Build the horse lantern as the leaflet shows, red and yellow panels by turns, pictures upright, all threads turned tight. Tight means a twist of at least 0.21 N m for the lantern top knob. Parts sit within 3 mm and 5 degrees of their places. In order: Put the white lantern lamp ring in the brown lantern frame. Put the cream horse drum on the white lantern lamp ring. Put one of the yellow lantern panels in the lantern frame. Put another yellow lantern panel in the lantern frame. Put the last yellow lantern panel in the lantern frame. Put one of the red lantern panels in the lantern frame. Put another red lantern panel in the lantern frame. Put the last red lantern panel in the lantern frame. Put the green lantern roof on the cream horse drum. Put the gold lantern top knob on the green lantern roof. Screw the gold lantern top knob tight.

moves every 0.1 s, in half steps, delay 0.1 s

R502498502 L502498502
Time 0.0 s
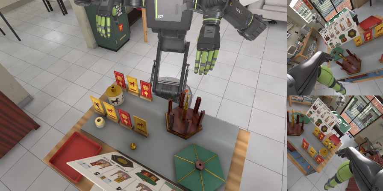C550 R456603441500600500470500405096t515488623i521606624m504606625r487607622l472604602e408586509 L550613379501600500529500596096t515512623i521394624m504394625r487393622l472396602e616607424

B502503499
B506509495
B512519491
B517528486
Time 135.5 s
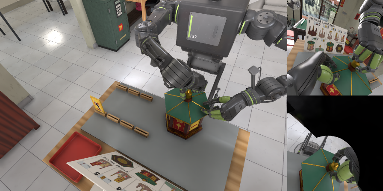C550 R535630353503600503574496568037t515521625i524573625m507573625r490541566l479539560e497593402 L552642343428554544552500586008t515469624i515437625m506456574r490460566l478461560e673613360

hold
hold
R500498502
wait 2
Lt499500500
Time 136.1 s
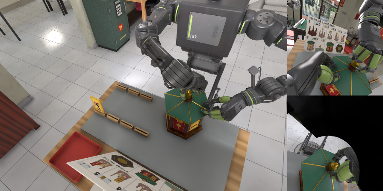C550 R535630353503600503574496568037t515521625i524573625m507573625r490541566l479539560e498593402 L552642343428553544552500586008t515470624i515437625m506456574r490460566l478461560e673613360

hold
Rt500512500i500489500m500488500
Re504494499
Rt500505500i500492501m500496500
Rt501510497i499499499m499497498l500500499
Rt503523492i498494497m499491495r500500497l501500497
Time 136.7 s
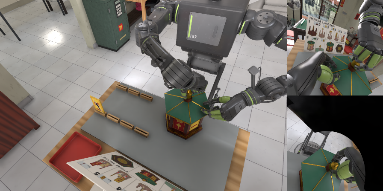C550 R535630353502600503574496568022t515527625i524564626m507565626r490541566l479539560e498592402 L552642343428553544552500586008t515470624i515437625m506456574r490460566l478461560e673613360

Ri498493496m499490495
R501498504500516500500t502521492i499492497r500500497l501501497
R501498506500546500500m500490496r500500497l501501497e448496525
R499496506498574500500t501524491i499490497m500489496 Lt499500500
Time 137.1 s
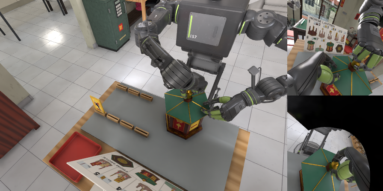C550 R535631353502600503577497564020t516530624i523565624m506564624r490541563l479539557e496592403 L552642343428553544552500586008t515470624i515437625m506456574r490460566l478461560e673613360

R499496504498594500500t501523492i499492498m500490496r500500497l500500498
R499496504500606500500t502526490i499490497m499488495r500501497l500500498e408490569
R499498504500610500500t502525491l500500498
R502498502498606498500t502524491i498491497m499489495r500501497l500501498e441456567 Lt500500501
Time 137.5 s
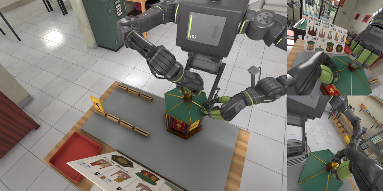C550 R535631353502600500600498504019t515530624i524564624m506565624r490541559l479540554e477591415 L552642343428554544552500586008t515470624i515437625m506456574r490460566l478461560e673613361

R502496502498596498500t503527490i498490497m500487495
R500498502500588498500t503530487i498488496m500486494r500501498l500501499
R500498500500580498500t504532486i498487496m500485494l500501499e508414533 Li500500501
R500498502498572500500r499501499 Lt500500499
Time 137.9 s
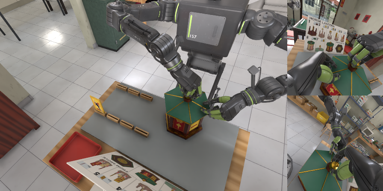C550 R535631353502600498577497437019t515530624i523564624m506564624r490542557l478541552e468579427 L552642343428554544552500586008t515470625i515437625m506456574r490460566l478461560e674613361

R500498502500570500500t503528489i498489497m499487495r499501499l500501499
R500498500500570500500t501521492i499492497m499490496 L498498502t499500499
R500498500500568500500t501520493
R498498500500570500500t502522492m500489496e542470487 Li500500499
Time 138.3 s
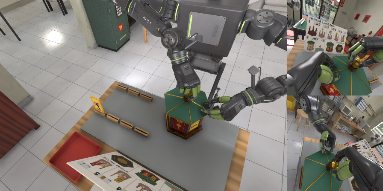C550 R535630353501600496535496407019t515530624i523564624m505564624r490543556l478542551e477559431 L552642343428553544552500586008t515470624i515437626m506456574r490460566l478461560e673613360

R498498502500580500500t502526490i499490497m500488495
R498498502500596500500t503530487i498488496m500486494
R498498500500608500500t503531487i498487496m500485494
R498496500500610500500t503532486i497485495m500484493
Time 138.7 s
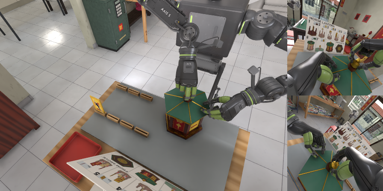C550 R535630353499600496477496403018t514531623i524564624m506564624r490543555l478542550e489552427 L552642343428554544552500586008t515470624i516438625m506456574r490460566l478461560e673614360

R498496500500610500500e573524439
R498496500500610500500e544566425
R498496502500610500500t505531487i498487496m500485494e528594423
R498494502500610500500t506530488i498489496m500486494e530608427
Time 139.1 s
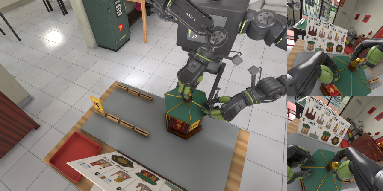C550 R536631352497600496413496450018t512530624i524563624m506564624r490543555l478542550e504557414 L552642343428553544552500586008t515470624i516437625m506456574r490460566l478461560e673614360

R497494504502596498500t506529489i498490497m500486495e531590446
R497496506502570498500t506527490m499487495 Lt500500501
R497496506502540500500t506526491i498491497
R497496506500516500500t506525491m499488495
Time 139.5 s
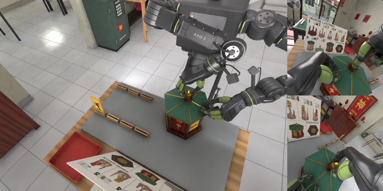C550 R536631353496600499401496515018t512530624i524563625m506564625r490543555l478542550e510574403 L552642343428553544552500586008t515470624i516437625m506456574r490460566l478461560e673613360

R497496506500506498500t505524491i498491497
Rt505523492m501489496 Lt500501500
R497496504502500498500t504522493i498492497m500490496 Lt500501499
Rt502511497i499496499m500495498
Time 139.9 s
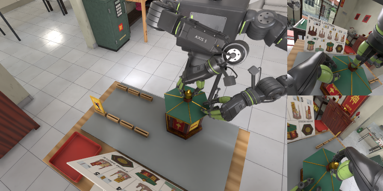C550 R536631353495600499403496523019t514530624i524563625m505564625r490543555l478542550e511575402 L552642343428554544552500586008t515469625i516437625m506456574r490460566l478461560e673613360

Rt499500500i501500500m499500500
Rt500498500i500502500m500502500
Rt500497500i500504500m500504500 Lt500496500i500502500
Rt501492500i500509500m500509500r500498502l500499502 Lt501492498i501506498m500500497r500500497l501500498
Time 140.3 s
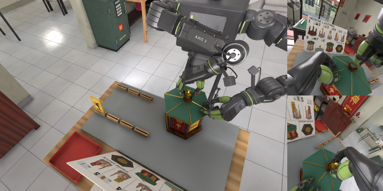C550 R535630353496600499403496523022t513527624i524564625m505565625r490543555l478542550e511575402 L552642343428554544552500586008t515470624i516437625m506456574r490460566l478461560e673613360

Rm501507500r500499503l500499503 Lt500495499i500503499
Rt501495500i500504501r500498507l501498506 Lt499503501i499497501m500500501r500500501l501500500
Rt501499500l501499503 Lm500500502r500500502l500500501
R499498504500480500500i499500500l501498504e495488507
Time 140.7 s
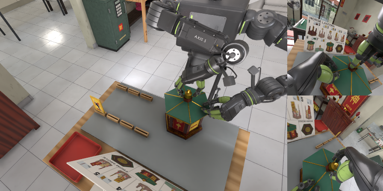C550 R535630353496600500403496523038t514520624i524573625m506573625r490541559l478541554e511575402 L552642343428554544552500586002t516465623i516440624m506456572r490460564l479461558e673613360

R497498504500452500500r500500502l501499503e470492512 Ll500500501
R497496506500424500500r500500502 Lt499502500
R497496504500404498500r500500502l500500502
R497498504500396500500r500500502
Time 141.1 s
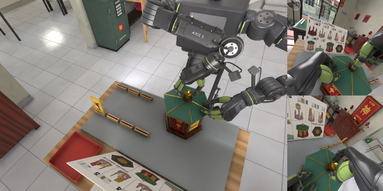C550 R535630353496600499401496490037t515520624i523573625m506573625r490540564l479539558e505573405 L552642343428553544552500586008t515469625i515437625m506456574r490460566l479461560e673614360

R499498504500394500500
R502498502500392500500
R500498502500392498500e410516553
R497498504500392498500
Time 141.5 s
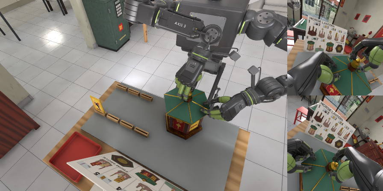C550 R535630353497600497437496422038t515520624i523573625m506573625r490540566l478539559e487572414 L552642343428553544552500586009t515470625i515437625m506456574r490460566l479461560e673614360

R497498504500392498500
R500500502498400498500e440540545
R500500502498410498500
R500498502500416498500
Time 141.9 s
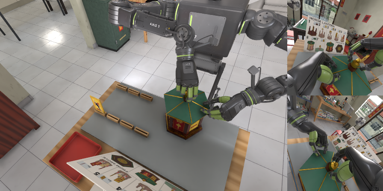C550 R535630353500600496511496401038t515520624i523573625m506573625r490540566l478539559e470579425 L552642343428554544552500586009t515470625i515437625m506456574r490460566l479461560e673613360

R498498500500418498500
R498498500500420498500 Lt499499500
R498498502500418498500e507542481
R499498504500412500500
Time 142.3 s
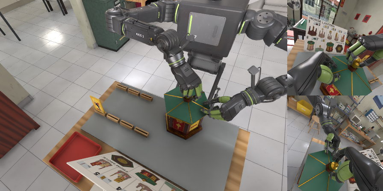C550 R535630352502600497567497425038t515520624i523573625m506573625r490540566l478539559e466588427 L552642343428554544552500586009t515470625i515437625m506456574r490460566l479461560e673613360

R500498502498408500500
R500500502500400500500 Lt499499499
R500500502500394500500
R500498502500392500500e592498429
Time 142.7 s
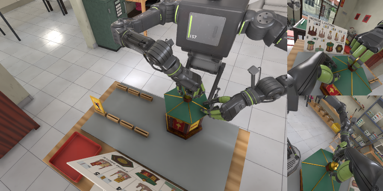C550 R535630353503600500599497485038t515520624i523573625m506573625r490540566l478539559e473597417 L552642343428554544552500586008t515470624i515437625m506456574r490460566l479461560e673614360

R499498504500394500500
R499498506500412502500e593474450
R501498506500436502500e575466466 L499498504
R497496504500466502500 Lt500501501
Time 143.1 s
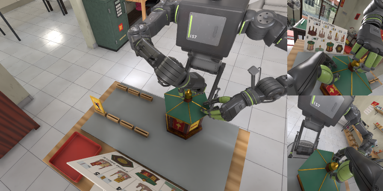C550 R536631353504600502583495556038t515520624i523573625m506573625r490540566l478539559e492596404 L552642343428553544552500586007t515469624i515437625m506456574r490460566l479461560e673613360

R497498504500488502500
hold
hold
Rt500506500i500495500m500495500
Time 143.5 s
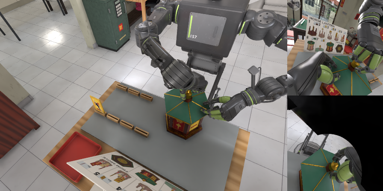C550 R535631353503600503573496568038t515520624i523573625m506573625r490540566l478539559e498593402 L552642343428554544552500586008t515470625i515437625m506456574r490460566l479461560e673614360

Rt500512500i500489500m500488500
Ri500489500
Rt501508498i500497499m500497499
Rt502519493i499495497m500495496r500500497l501501498
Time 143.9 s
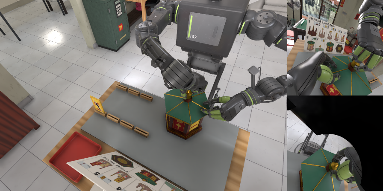C550 R535631353502600503573496568022t515527625i524564625m506564626r490540566l478539559e498593402 L552642343428553544552500586009t515470625i515437625m506456574r490460566l479461560e673613360

Rt503530488i498490496m499489494 Lt500499499
R499496504500506500500t503531487i498488496m499487494r500500497l501501497e498492502
R501496504500532500500t503530487i498487496r500500497e468494516
R501496504498562500500t503532486i498484495m500484493l500500498
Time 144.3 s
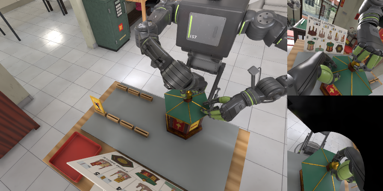C550 R535631353502600503575497567019t515530623i523564624m505564624r490540563l479540557e497592402 L552642343428554544552500586008t515469624i515437625m506456574r490460566l479461560e673613360

R501496506498586500500r500500497l500500498 Lt500501501
R501496504498600500500t502529488i498486495m500486494l500500498e405494564
R502496502500608498500t502524492i499490497m500489496r500501497l500501498e414476571
R500496502500608498500t503526490i499489496m499488495l500501498
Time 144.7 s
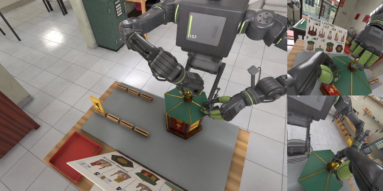C550 R535631353502600500599498514018t515530624i523563624m506564624r490540560l479540554e479592413 L552642343428554544552500586008t515470625i515437625m506456574r490460566l479461560e673613361

R500496502498600498500t502521493i499492498m500490497r500501497l500501498
R502496502498592498500r500501498l500501498e475432551
R502496500498584498500t502524492i498490497m500489496
R500498500500576500500t503526490i498489496m499487495r500501499
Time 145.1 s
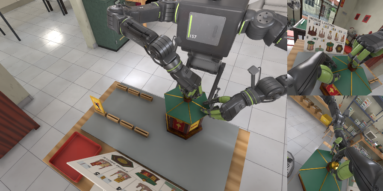C550 R535631353502600498582497443019t515530624i524563625m507565625r490541557l478541552e468581426 L552642343428554544552500586009t515470625i515437625m506456574r490460566l479461560e674613361

R500498502500570500500t503527489i498489496r500502499
R500498502500570500500t502520493i499492497m499491496l500500499e553408511
R500498500500570498500t502518494i499493498
R498498502500570500500e551448493
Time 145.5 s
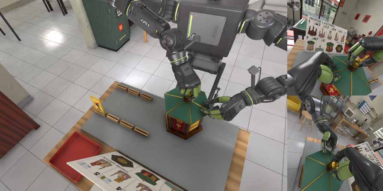C550 R535631353501600496541496409019t515530624i524563625m506564625r490543556l478542551e475562431 L552642343428553544552500586009t515470625i515437625m506456574r490460566l479461560e673613360

R498498502500572500500t503520494m500491497e539480481
R498498502500588500500i498492498
R498498502500602500500t502520493
R498498502500610500500t502523492i498490497m499489496
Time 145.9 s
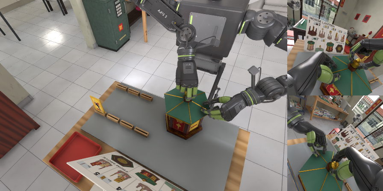C550 R535631353500600496486496401019t516530624i524564625m506564625r490544555l478542550e486554427 L552642343428553544552500586009t515470625i515437625m506456574r490460566l479461560e673614360

R498498500498610500500t501526490i498488496m499488495e590502445
R498496500500610502500t502528489i498487496m499487495e561542433
R498496502500610500500i498488496m500488495e536582424
R498496502500610498500e528602425
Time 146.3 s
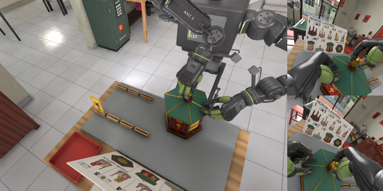C550 R536631352497600496419495442019t515530624i523563625m506564625r490544555l478542550e503555416 L552642343428553544552500586009t515470625i515437625m506456574r490460566l479461560e673614360

R497496504500604500500t503527490i499489496e530602437
R497496506500582500500
R497496506500554500500t503525490i499490496m500489495
R497496506500528498500t503524492i498491497
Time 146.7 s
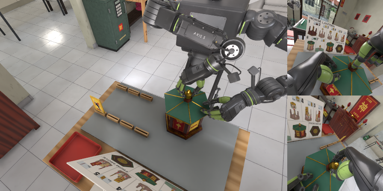C550 R536631353496600498401496511019t514530624i524562625m506564625r490544555l478542550e509573404 L552642343428553544552500586009t516470625i515437625m506456574r490460566l479461560e673614360

Rt503523492m499490496
hold
hold
Rt501516495i499494498m500493497
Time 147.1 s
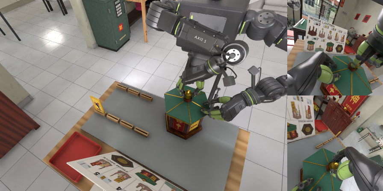C550 R536631353496600499403496523019t515529624i524563625m506564625r490544555l478542550e511575403 L552642343428554544552500586009t516470625i515437625m506456574r490460566l479461560e673614360

Rt500505499i500498499m500498499
Rt500499500i500501500m500501500
Rt500497500i500503500m500503500
Rt500495500i500505500m500506500
Rt500493499i500509500m500508500r500499502l500499501
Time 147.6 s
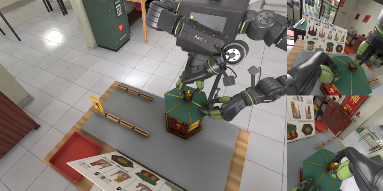C550 R535631353496600499403496523024t515526625i524565625m506565625r490544555l478542550e511575403 L552642343428554544552500586009t516470625i515437625m506456574r490460566l479461560e673614360

Rt500494499i500506500r500498506l501498505
Rt500497500r500498504l501497505
R500498502500494500500r500498506l501499506
R500498502502466500500t500501501r500499505
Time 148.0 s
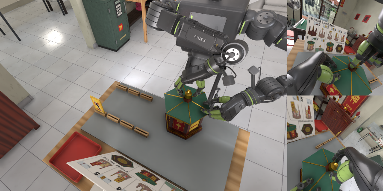C550 R535630353496600499403497523038t515520624i524572625m506573625r490542560l478540554e511575403 L552642343428553544552500586009t516470625i515437625m506456574r490460566l479461560e673614360

R497498504502436500500r500499505l501500503e460494513
R497498504500414500500r500500502l500500502
R497498504498400500500r500500501
R499498504500394500500r500500501l500500501
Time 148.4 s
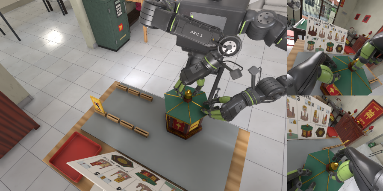C550 R535631353496600499402496481037t515521625i524572625m506573625r490540565l479539559e503573406 L552642343428553544552500586009t516470625i515437625m506456574r490460566l479461560e673613360

R499498504500392500500e415496547
R500498502500392498500
R500498502500392498500
R499498504500392498500e416530557
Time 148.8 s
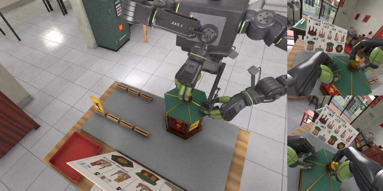C550 R535631352498600497446496416037t515521625i524572625m506573625r490540566l478539559e484572415 L552642343428553544552500586009t516470625i515437625m506456574r490460566l479461560e673613360

R499498504500396498500
R500498502498404498500
R498498500498414498500
R498498500500418498500
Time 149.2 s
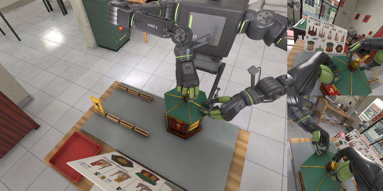C550 R535631353500600496520496402037t515521625i524572625m506573625r490540566l479539559e469580426 L552642343428554544552500586009t516470625i515437625m506456574r490460566l479461560e673613360

R498498502500420498500
R498498502500420498500e499538490
R498498502500416500500
R500498502500410500500
